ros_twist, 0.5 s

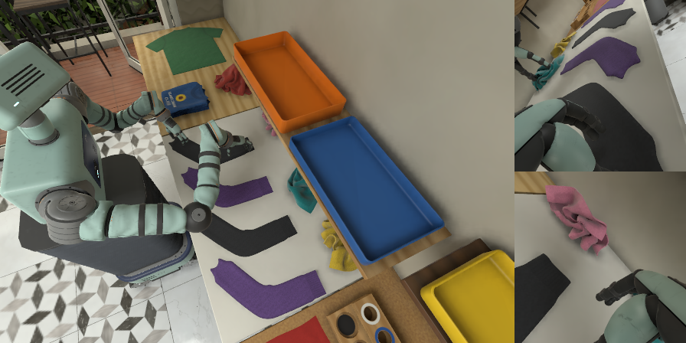R 592 -41 877, -1 0 -100, 100 4 -1, 70, tips 13 -2 105, 18 78 107, 3 83 106. L 371 164 818, -1 -1 -100, -59 81 0, 50, tips 13 -8 105, 17 -71 105, 4 -71 105. Base. Camera 430 -601 1696, 21 46 -86, 92 -39 1

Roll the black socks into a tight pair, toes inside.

right_twist: {linear: {x: 0.072, y: 0.118, z: -0.051}, angular: {x: 0.00, y: 0.00, z: 0.00}}
right_gripper: {position: 0.057}
right_thumb: {thumb_x: 0.000, thumb_y: 0.010, thumb_z: 0.000}
right_index: {index_x: 0.000, index_y: -0.010, index_z: 0.000}
right_middle: {middle_x: 0.000, middle_y: -0.015, middle_z: 0.000}
left_twist: {linear: {x: 0.000, y: 0.002, z: 0.000}, angular: {x: 0.00, y: 0.00, z: 0.00}}
left_gripper: {position: 0.050}
left_thumb: {thumb_x: 0.000, thumb_y: 0.000, thumb_z: 0.000}
left_index: {index_x: 0.000, index_y: 0.000, index_z: 0.000}
left_middle: {middle_x: 0.000, middle_y: 0.000, middle_z: 0.000}
cmd_vel: {linear: {x: 0.000, y: 0.000}, angular: {z: 0.000}}
